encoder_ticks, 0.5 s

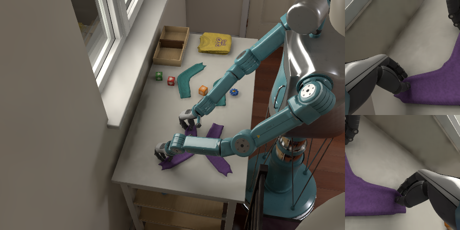R joints 51 -13 -72 40 7 -69 87, 526 31 16, -6 3 -100, 92 -38 -7, 10, tips 15 34 125, 21 58 126, 4 59 125. L joints 48 16 -39 42 47 -43 -16, 608 224 16, -7 3 -100, -92 39 7, 14, tips 16 -31 124, 21 -60 125, 4 -61 125. Torso joints 367. Base. Camera 371 1108 1423, 13 -63 -77, -99 -14 -6
2630,1898,1230,2501,2129,1266,3037,10,15,34,125,21,58,126,4,59,125,2598,2234,1603,2521,2580,1553,1864,14,16,-31,124,21,-60,125,4,-61,125,367,0,0,2048

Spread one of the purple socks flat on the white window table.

2642,1912,1170,2525,2179,1256,3068,0,15,41,124,21,47,125,4,51,126,2581,2249,1602,2556,2573,1544,1881,0,15,-37,124,21,-50,126,4,-51,125,367,0,0,2048
